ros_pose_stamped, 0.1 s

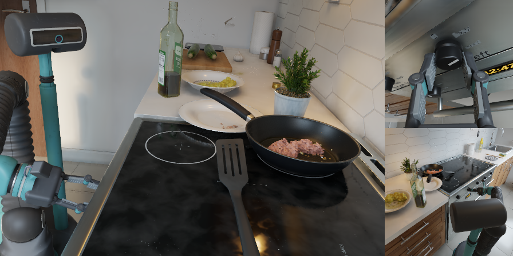R 469 50 835, 49 81 -33, 58 -59 -57, 35. Camera 984 -213 1250, -65 65 -40, 68 73 8
pose: {position: {x: 0.4694, y: 0.0504, z: 0.8353}, orientation: {x: -0.801, y: -0.153, z: -0.388, w: 0.428}}
gripper: {position: 0.0345}

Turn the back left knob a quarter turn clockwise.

pose: {position: {x: 0.4688, y: 0.0517, z: 0.8342}, orientation: {x: -0.798, y: -0.116, z: -0.354, w: 0.475}}
gripper: {position: 0.0248}
